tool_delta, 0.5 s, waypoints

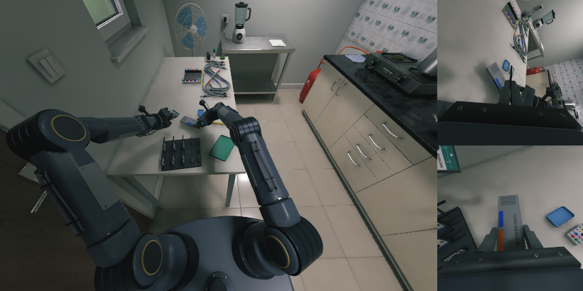R -140 646 687, -69 66 30, 41 1 91, 55. L -243 533 622, 37 46 81, 64 -76 14, 2. Camera 702, 0 79 61, 100 0 0

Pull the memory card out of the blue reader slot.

R470500524499498499490 L503500488518508510498
